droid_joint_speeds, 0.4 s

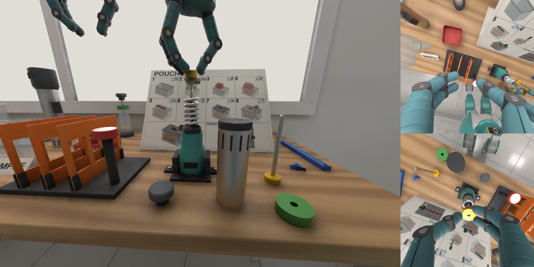R joints 156 50 -112 98 -49 75 141, 465 -49 223, 0 0 -100, -23 97 0, 18, tips 0 -17 143, 12 17 145, -12 18 145. L joints 143 59 -91 76 -61 102 -42, 545 155 308, 0 0 -100, 0 -100 0, 31, tips 0 25 145, 12 -23 146, -12 -23 146. Torso joints 392. Base. Camera 189 -16 165, 95 -17 -26, -17 -98 0

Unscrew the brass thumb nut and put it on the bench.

[0.03, -0.02, -0.06, 0.01, 0.03, -0.04, 0.32, 0.77, 0.000, 0.000, 0.000, 0.000, 0.000, 0.000, 0.000, 0.000, 0.000, 0.00, 0.00, 0.00, 0.00, 0.00, 0.00, 0.00, 0.75, 0.000, 0.000, 0.000, 0.000, 0.000, 0.000, 0.000, 0.000, 0.000, 0.000, 0.000, 0.000, 0.000]
